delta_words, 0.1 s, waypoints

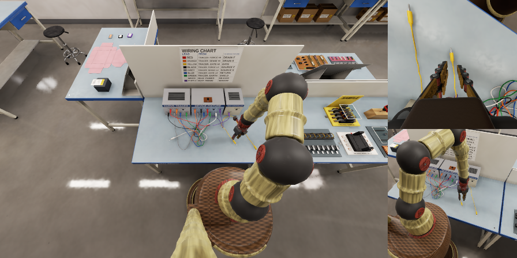R 327 1002 432, 0 100 0, -87 0 -50, 26. Base. Head 0 63. Camera 1086, 0 89 45, 100 0 0

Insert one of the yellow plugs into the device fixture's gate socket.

R right 4 down 5 near 6 tipaway 0 B500499499 E498500
